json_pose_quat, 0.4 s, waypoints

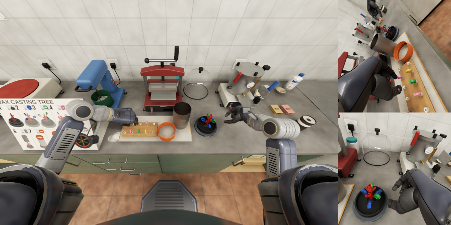R 441 -302 153, 22 39 -90, 93 -37 7, 13, tips 15 27 125, 15 67 125, 6 43 74, -10 40 66, -22 39 59. L 411 193 141, 29 2 -96, -16 99 -2, 8, tips 15 -30 124, 15 -64 125, 7 -43 74, -10 -40 66, -21 -39 59. Base. Head 0 53. Camera 108 0 641, 61 0 -80, 0 -100 0
{"right": {"position": [0.441, -0.302, 0.153], "rotation": [0.098, -0.800, -0.554, -0.207], "gripper": 0.013, "thumb": [0.015, 0.027, 0.125], "index": [0.015, 0.067, 0.125], "middle": [0.006, 0.043, 0.074], "ring": [-0.010, 0.040, 0.066], "little": [-0.022, 0.039, 0.059]}, "left": {"position": [0.411, 0.193, 0.141], "rotation": [0.146, -0.079, 0.986, -0.001], "gripper": 0.008, "thumb": [0.015, -0.030, 0.124], "index": [0.015, -0.064, 0.125], "middle": [0.007, -0.043, 0.074], "ring": [-0.010, -0.040, 0.066], "little": [-0.021, -0.039, 0.059]}, "base": [0.000, 0.000, 0.000], "head": [0.000, 0.918]}

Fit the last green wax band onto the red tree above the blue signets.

{"right": {"position": [0.434, -0.330, 0.157], "rotation": [0.042, -0.664, -0.728, -0.164], "thumb": [0.015, 0.026, 0.124], "index": [0.015, 0.066, 0.126], "little": [-0.021, 0.039, 0.059]}, "left": {"position": [0.421, 0.178, 0.088], "rotation": [0.172, -0.064, 0.983, -0.012], "index": [0.016, -0.063, 0.125], "ring": [-0.010, -0.040, 0.067]}, "head": [-0.001, 0.917]}
